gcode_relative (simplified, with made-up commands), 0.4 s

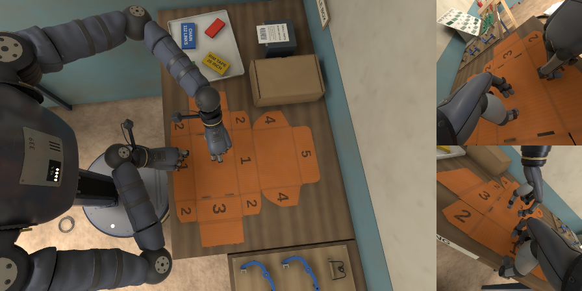R 374 29 25, 14 0 -99, 99 0 14, 27, tips 16 18 107, 16 76 108, 6 44 74, -10 40 66, -21 39 59. L 515 42 36, 0 0 -100, -17 98 0, 31, tips 15 -24 124, 24 -70 125, 7 -70 125, -10 -40 66, -21 -39 60. Base. Camera 505 -149 902, 3 23 -97, 99 -12 0

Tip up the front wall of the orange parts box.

T1 G91 G1 X0.0 Y0.0 Z0.0 A0.0 B0.0 C0.0 S27.7
T2 G91 G1 X0.2 Y-0.4 Z-22.1 A0.0 B0.0 C0.0 S30.6
